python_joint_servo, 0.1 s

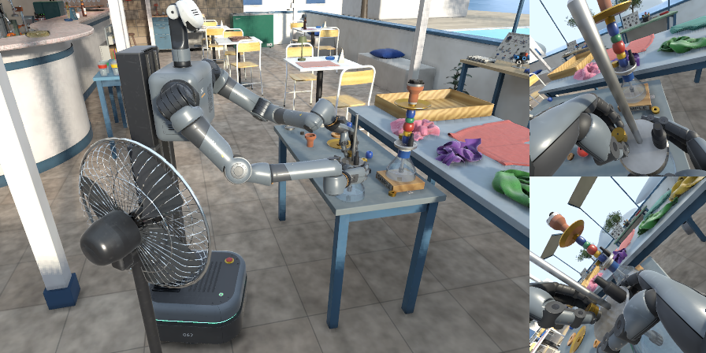R joints 35 9 -12 59 95 -42 12, 698 28 846, -6 99 -9, 99 5 -12, 81, tips 16 -6 124, 28 98 124, 6 83 124, -16 87 121. L joints 49 21 -48 82 12 -90 102, 689 65 886, 18 -19 -96, -70 -71 1, 23, tips 17 -26 124, 25 -65 124, 6 -66 125, -13 -40 66. Torso joints 620. Base. Camera 456 -1365 1492, -7 89 -45, 100 8 -1
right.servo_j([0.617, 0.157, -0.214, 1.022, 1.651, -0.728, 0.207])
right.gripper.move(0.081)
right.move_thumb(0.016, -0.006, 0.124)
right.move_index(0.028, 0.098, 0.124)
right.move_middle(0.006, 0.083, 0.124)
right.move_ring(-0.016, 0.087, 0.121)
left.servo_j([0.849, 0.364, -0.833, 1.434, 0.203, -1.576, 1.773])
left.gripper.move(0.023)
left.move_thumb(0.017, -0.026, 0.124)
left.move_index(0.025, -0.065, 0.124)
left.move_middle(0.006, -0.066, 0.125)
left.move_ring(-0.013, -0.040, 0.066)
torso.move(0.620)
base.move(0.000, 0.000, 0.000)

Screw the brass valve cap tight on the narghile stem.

right.servo_j([0.623, 0.156, -0.211, 1.003, 1.655, -0.734, 0.199])
right.gripper.move(0.065)
right.move_thumb(0.016, 0.014, 0.127)
right.move_index(0.026, 0.076, 0.125)
right.move_middle(0.005, 0.083, 0.124)
left.servo_j([0.863, 0.340, -0.837, 1.400, 0.187, -1.608, 1.814])
left.gripper.move(0.007)
left.move_thumb(0.017, -0.030, 0.123)
left.move_index(0.025, -0.063, 0.124)
left.move_middle(0.006, -0.063, 0.125)
